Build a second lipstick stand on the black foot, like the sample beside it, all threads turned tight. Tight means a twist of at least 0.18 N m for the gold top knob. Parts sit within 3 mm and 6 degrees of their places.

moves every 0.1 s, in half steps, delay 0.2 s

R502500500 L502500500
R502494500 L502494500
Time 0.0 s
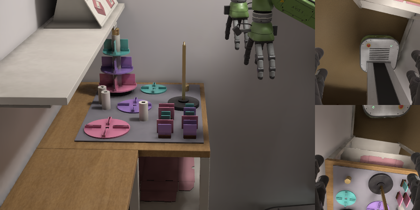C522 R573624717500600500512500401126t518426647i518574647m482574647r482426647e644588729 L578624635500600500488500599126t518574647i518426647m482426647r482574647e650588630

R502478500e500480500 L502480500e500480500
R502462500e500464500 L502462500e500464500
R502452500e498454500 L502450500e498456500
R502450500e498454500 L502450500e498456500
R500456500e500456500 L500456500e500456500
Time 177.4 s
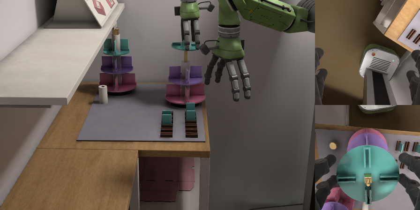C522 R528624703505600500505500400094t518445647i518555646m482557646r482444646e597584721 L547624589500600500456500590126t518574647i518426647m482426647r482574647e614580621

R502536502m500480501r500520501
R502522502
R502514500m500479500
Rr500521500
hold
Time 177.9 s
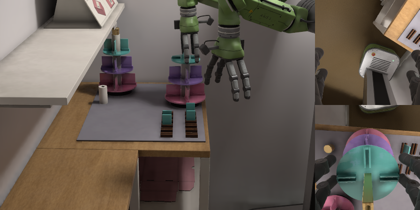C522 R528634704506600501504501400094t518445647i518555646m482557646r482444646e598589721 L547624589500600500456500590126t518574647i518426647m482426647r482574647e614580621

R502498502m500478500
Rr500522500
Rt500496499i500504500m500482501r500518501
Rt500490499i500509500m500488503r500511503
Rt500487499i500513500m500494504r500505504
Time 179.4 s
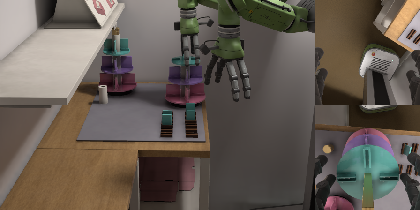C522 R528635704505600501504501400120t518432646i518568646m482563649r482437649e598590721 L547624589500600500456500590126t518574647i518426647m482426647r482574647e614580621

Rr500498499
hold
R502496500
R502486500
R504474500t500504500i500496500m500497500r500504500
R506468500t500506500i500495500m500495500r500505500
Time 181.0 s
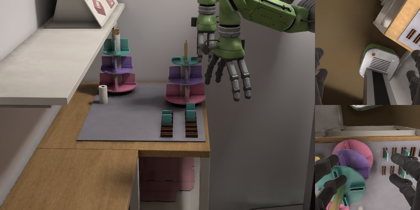C522 R541631683496600501494500400072t518452646i518540647m482540647r482461647e605595720 L547624589500600500456500590126t518574647i518426647m482426647r482574647e614580621

R473572452499500508500t500510500i500488500m500488500r500512500
R468578472499500508500t500512500i500488500m500488500r500512500
R467580488499498508500t500512500i500488500m500488500r500512500
R470572502t500512500i500495500m500495500r500505500
R476562507498500504500t500512500i500495500m500494500r500505500
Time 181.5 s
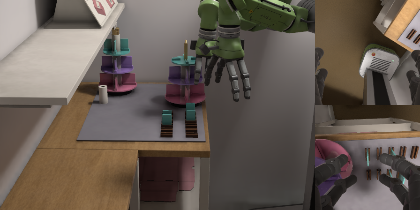C522 R535650670489599501493501400038t518468647i518522647m482523647r482478647e602602716 L547624589500600500456500590126t518574647i518426647m482426647r482574647e614580621

R487548509t500509500i500499500m500499500r500501500
R495534508t500507497i500485495m500485495r500514495
R498516506t500502500i500498500m500498500r500501500
Rt500503499i500496498m500495498r500504498
Rt500512496i500487494m500487494r500513494
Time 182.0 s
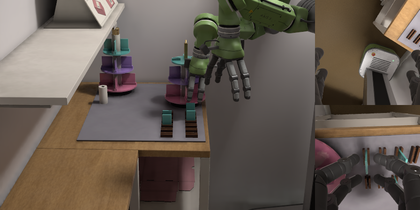C522 R530663671487599501494500400012t518483645i518511645m482512645r482489645e601604716 L547624589500600500456500590126t518574647i518426647m482426647r482574647e614580621

Rt500500501i500504501m500504501r500497501
Rt500499501i500500501m500501501r500500501
Rt500495503i500510504m500509503r500492503
Rm500505502r500495502
hold
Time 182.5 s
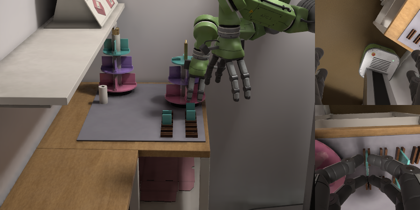C522 R530663671486599501494500400007t518486645i518510644m482510645r482490645e601604716 L547624589500600500456500590126t518574647i518426647m482426647r482574647e614580621

hold
R498506502500498500500
R496514502500496502500
R498520502
R502520502
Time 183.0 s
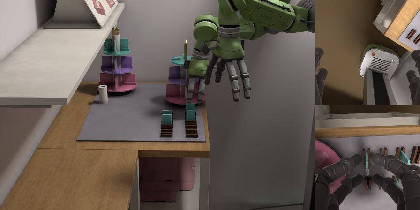C522 R530664671486599501495500400014t518485646i518515646m482515647r482485646e601604716 L547624589500600500456500590126t518574647i518426647m482426647r482574647e614580621

R502516502
R502512502
R500506502
hold
hold
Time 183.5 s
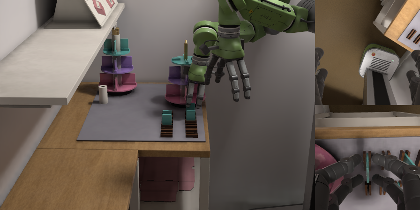C522 R529669671486599501495500400014t518485647i518515646m482515647r482485647e601604716 L547624589500600500456500590126t518574647i518426647m482426647r482574647e614580621

Rt500503500i500498500m500497500r500503500
R502500500t500505500i500496500m500495500r500505500
Rm500495500
Rt500505500i500496500m500495500r500505500
Rt500505500i500496500m500495500r500505500
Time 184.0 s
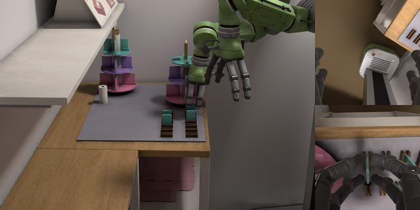C522 R529669671486599500495500400007t518489647i518512646m482511647r482489647e601604716 L547624589500600500456500590126t518574647i518426647m482426647r482574647e614580621

Rt500505500i500496500m500495500r500505500
Rt500504500i500496500m500499500r500501500
Ri500496500r500500499
Rt500502499i500497499m500494498r500506498
Rt500506497i500491496m500487495r500512495
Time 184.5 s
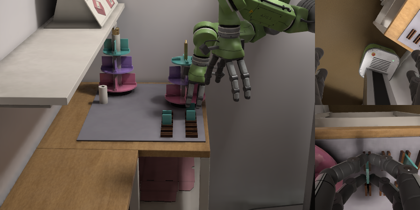C522 R529669671486599500495500400000t518494647i518508647m482509648r482491647e601604716 L547624589500600500456500590126t518574647i518426647m482426647r482574647e614580621

Rt500503498i500496497m500492497r500508497
R502496502i500496498
R502486502
R502476502
R502464498500502500500
R504454496500506500500
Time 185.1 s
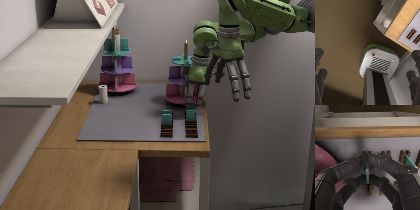C522 R529667671485599500496500400000t518495646i518507646m482508647r482492647e601604716 L547624589500600500456500590126t518574647i518426647m482426647r482574647e614580621

R505432488500518500500
R505410484500534500500
R503388486500556500500
R502380496500576498500
R495384514500586498500
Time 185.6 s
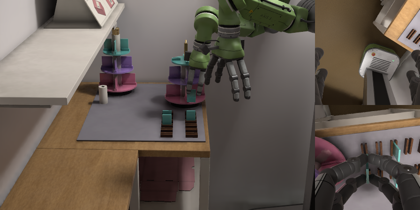C522 R530650669485599503478499402000t518495646i518507646m482508647r482492647e599601713 L547624589500600500456500590126t518574647i518426647m482426647r482574647e614580621

R490396533500588498500
R485414553500588498500
R482430569500588500500
R481452579502584500500t500502499i500497498
R485474579502576500500
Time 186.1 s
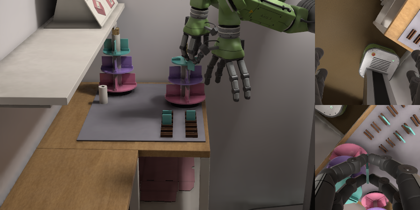C522 R528624676492599511417499445000t518495646i518507646m482508647r482492647e592588711 L547624589500600500456500590126t518574647i518426647m482426647r482574647e614580621

R490498565500556500500
R495514544500538500500
R498514524502520500500
R501506508
hold
